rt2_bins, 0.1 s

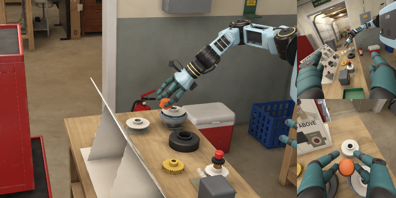R 513 -316 146, 66 -11 -74, -17 -99 0, 31, tips 19 -23 131, 19 23 131, -19 26 132, -19 -26 132. L 348 306 318, 20 -98 -7, -95 -17 -27, 112, tips 19 66 131, 19 -66 131, -19 -66 131, -19 66 131. Base. Camera 876 970 718, -21 -89 -40, -98 21 5

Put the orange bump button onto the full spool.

0 121 120 124 128 128 127 184 128 128 128 128 128 128 128 127 128 128 128 128 128 128 128 128 128 128 0 128 128 128 128 128 128 128 128 128 128 128 128 128 128 128
